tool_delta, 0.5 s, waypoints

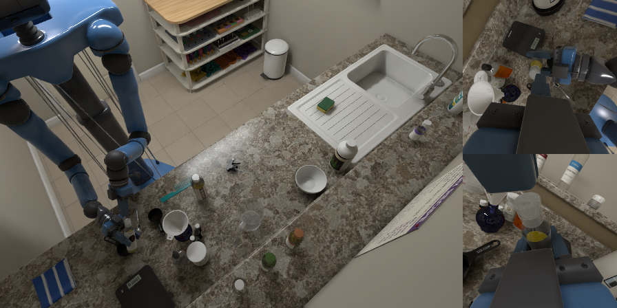R -451 1068 247, 84 10 -54, -38 -61 -70, 41. L -470 983 331, -3 76 -65, -81 36 46, 0. Base. Camera 1215, -4 86 52, 100 4 0

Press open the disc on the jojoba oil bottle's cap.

R500500500500500500494 L498503515500500509501
